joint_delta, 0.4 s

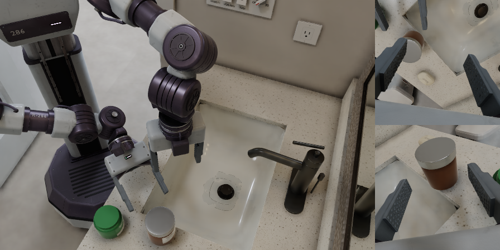R joints 74 -2 -114 82 1 -77 -70, 649 134 71, 94 13 -31, 14 -99 1, 85. L joints 113 -8 135 48 75 44 -134, 651 213 199, -1 0 -100, 14 99 0, 86. Torso joints 784. Camera 1038 75 854, -57 24 -79, 39 92 0

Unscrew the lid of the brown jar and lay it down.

R474450464310519636517500 L498496484502512485469500
